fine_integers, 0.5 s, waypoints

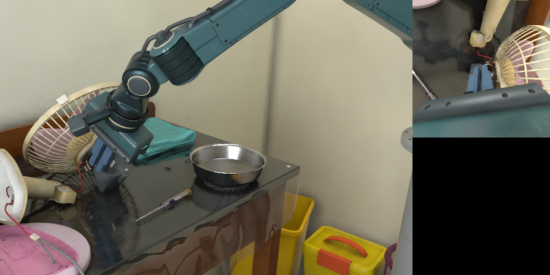R 648 37 71, 37 -44 -82, 72 -42 55, 6. Camera 536 856 426, -8 -93 -35, -100 7 4
64825,3674,7083,22397,11949,1700,582

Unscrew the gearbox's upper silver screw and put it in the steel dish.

64987,3357,7303,25000,5956,3657,693
